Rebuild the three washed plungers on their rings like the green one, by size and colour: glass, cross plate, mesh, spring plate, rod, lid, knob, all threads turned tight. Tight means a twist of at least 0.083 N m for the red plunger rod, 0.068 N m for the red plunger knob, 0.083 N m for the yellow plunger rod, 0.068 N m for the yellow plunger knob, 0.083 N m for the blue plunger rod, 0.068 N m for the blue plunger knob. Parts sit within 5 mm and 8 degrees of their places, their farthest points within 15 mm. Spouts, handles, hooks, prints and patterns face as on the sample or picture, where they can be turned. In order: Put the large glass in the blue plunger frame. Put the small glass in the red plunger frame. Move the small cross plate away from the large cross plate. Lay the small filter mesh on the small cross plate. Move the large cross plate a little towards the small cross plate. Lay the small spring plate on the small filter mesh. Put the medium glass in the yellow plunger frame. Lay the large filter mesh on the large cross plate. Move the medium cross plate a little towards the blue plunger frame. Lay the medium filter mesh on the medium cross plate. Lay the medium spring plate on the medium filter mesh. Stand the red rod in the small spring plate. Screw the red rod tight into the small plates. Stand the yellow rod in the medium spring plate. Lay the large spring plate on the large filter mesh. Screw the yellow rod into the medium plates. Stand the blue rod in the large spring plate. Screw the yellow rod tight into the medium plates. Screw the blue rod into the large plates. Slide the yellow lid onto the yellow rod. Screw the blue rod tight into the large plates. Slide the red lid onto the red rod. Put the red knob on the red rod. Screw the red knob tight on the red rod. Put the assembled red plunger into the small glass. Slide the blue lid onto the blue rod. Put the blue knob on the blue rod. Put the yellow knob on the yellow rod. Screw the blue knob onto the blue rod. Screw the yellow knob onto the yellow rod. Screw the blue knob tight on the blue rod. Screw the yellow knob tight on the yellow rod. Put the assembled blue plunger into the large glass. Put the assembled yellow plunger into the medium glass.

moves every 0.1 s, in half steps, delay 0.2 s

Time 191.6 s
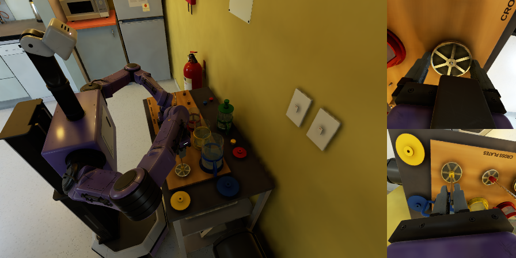C544 R480671387500600500442500582009e464602306 L459700454500600500404500471093e406642519

R498500499500514500500
R498500499500540500500
R498500499500574500500
R500500500500606500500
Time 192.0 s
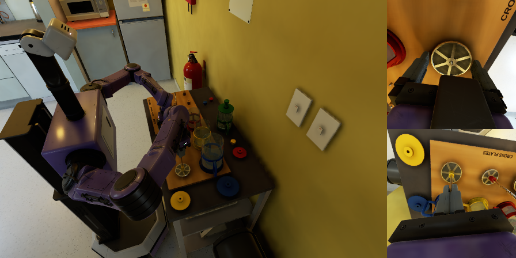C544 R480671387500600500445500583005e464602306 L459700454500600500404500471094e406642519

R500500500500626500500 L500492500
R500500500500638500500 L500480500
R500500500500642500500 L502454507500496500500e498482503
R500500500500642500500 L505426519500486500500e491468505
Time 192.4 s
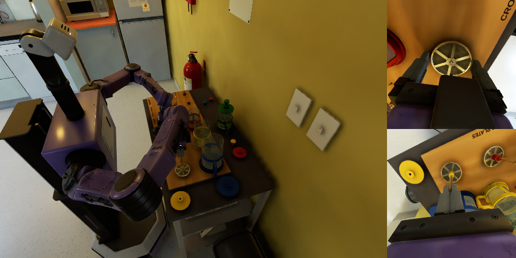C544 R480671387500600500497500600005e464602306 L459699454500600500404500471094e406642519

R500500500500642500500 L510400536500476500460e481454511
R500500500500642500500e504504498 L513386554500464500460e472442513
R500500500500644500500 L519382566500458500460e470442512
R500500500500644500500 L521382573500452500468
